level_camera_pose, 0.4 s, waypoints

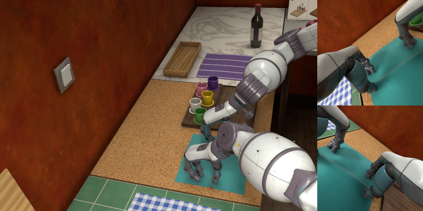R 123 895 1013, -2 100 0, -97 -2 23, 39, tips 21 8 153, 34 64 155, 9 71 154. L 51 895 839, -2 100 1, 90 3 -43, 35, tips 21 -8 153, 34 -62 155, 9 -65 155. Camera 916, -6 58 82, 99 10 0
R531724503498600500403498523039t500500500i500500500m500500500 L513724460498600501590503457035t500500500i500500500m500500500

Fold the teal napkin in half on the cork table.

R529725504497600500403497523020t501506500i500497499m500493500 L511725461497600501590503457005t501475499i498508497m499507496
